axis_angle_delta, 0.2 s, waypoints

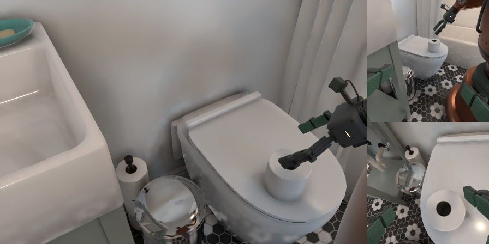R 212 -489 631, 63 -12 -77, -31 -94 -12, 138. L 470 46 743, -33 -85 -42, -88 44 -19, 138. Camera 317 61 1194, 21 -70 -69, -97 -26 -4

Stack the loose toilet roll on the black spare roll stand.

right position: -4.2 0.3 -3.4; rotation: -0.02 0.95 -0.31 15.7
left position: 0.0 0.0 -0.1; rotation: 0.42 0.90 0.05 0.1
